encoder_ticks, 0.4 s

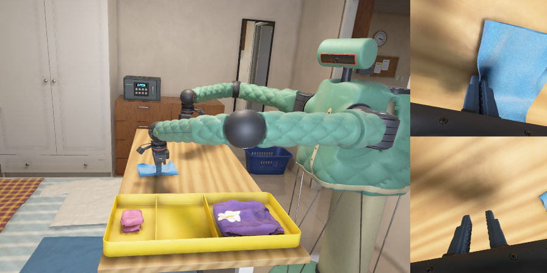R joints 95 65 -95 114 -89 88 -115, 699 -368 121, 0 0 -100, 27 96 0, 24. L joints 94 16 -107 82 101 -67 -109, 847 -96 15, -2 -15 -99, 13 -98 15, 2. Torso joints 622. Base. Camera 862 1107 546, -17 -95 -28, -98 16 7
3124,2788,969,3347,1034,3051,734,24,3115,2232,832,2982,3193,1284,803,2,622,0,0,2048

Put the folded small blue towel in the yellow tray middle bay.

3121,2783,972,3350,1035,3052,837,34,3119,2233,834,2984,3194,1278,805,30,622,0,0,2048
